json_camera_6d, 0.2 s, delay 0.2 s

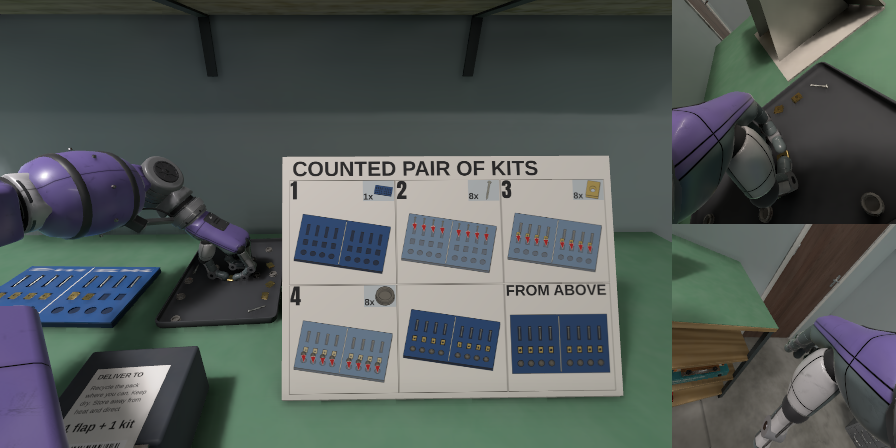R 424 219 -148, 12 83 55, 69 -47 55, 96, tips 15 -12 123, 21 106 124, 4 106 125, -13 107 122. L -197 109 609, 3 89 45, -100 2 4, 1, tips 18 -34 106, 19 -56 108, 7 -44 72, -10 -41 64. Base. Head 45 27. Camera 369, 0 -89 -45
{"right": {"position": [0.424, 0.219, -0.148], "rotation": [-0.709, -0.315, 0.632, 0.695, -0.468, 0.546], "gripper": 0.096, "thumb": [0.015, -0.012, 0.123], "index": [0.021, 0.106, 0.124], "middle": [0.004, 0.106, 0.125], "ring": [-0.013, 0.107, 0.122]}, "left": {"position": [-0.197, 0.109, 0.609], "rotation": [-0.028, 0.447, -0.894, -0.999, 0.016, 0.039], "gripper": 0.001, "thumb": [0.018, -0.034, 0.106], "index": [0.019, -0.056, 0.108], "middle": [0.007, -0.044, 0.072], "ring": [-0.010, -0.041, 0.064]}, "base": [0.000, 0.000, 0.000], "head": [0.787, 0.463]}

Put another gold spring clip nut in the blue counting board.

{"right": {"position": [0.424, 0.219, -0.148], "rotation": [-0.709, -0.315, 0.632, 0.695, -0.468, 0.546], "gripper": 0.096, "thumb": [0.015, -0.012, 0.123], "index": [0.021, 0.106, 0.124], "middle": [0.004, 0.106, 0.125], "ring": [-0.013, 0.107, 0.122]}, "left": {"position": [-0.197, 0.088, 0.598], "rotation": [-0.028, 0.447, -0.894, -0.999, 0.015, 0.039], "gripper": 0.000, "thumb": [0.018, -0.037, 0.105], "index": [0.020, -0.051, 0.106], "middle": [0.007, -0.044, 0.068], "ring": [-0.010, -0.041, 0.061]}, "base": [0.000, 0.000, 0.000], "head": [0.787, 0.463]}
